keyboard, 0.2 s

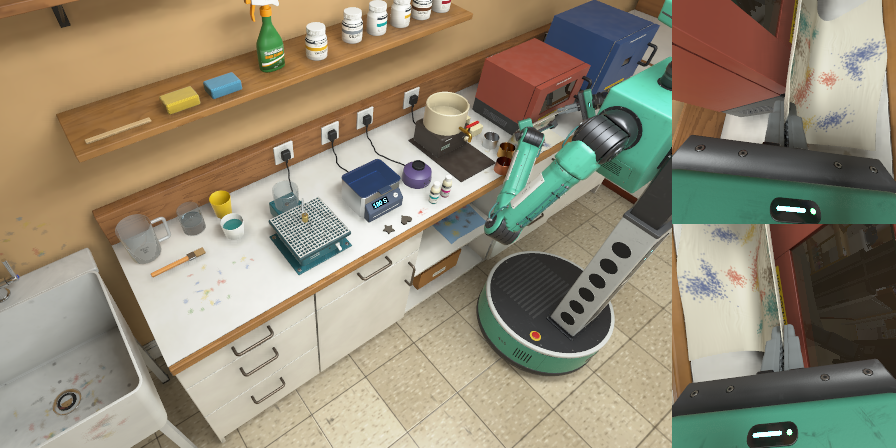R 953 1109 1597, -83 51 24, -34 -80 50, 2. L 771 1119 1488, 26 42 87, 35 80 -49, 2. Camera 2081, 0 75 66, 100 0 0

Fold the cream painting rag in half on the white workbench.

R> f7 s1 x2 L> f6 s1 x2
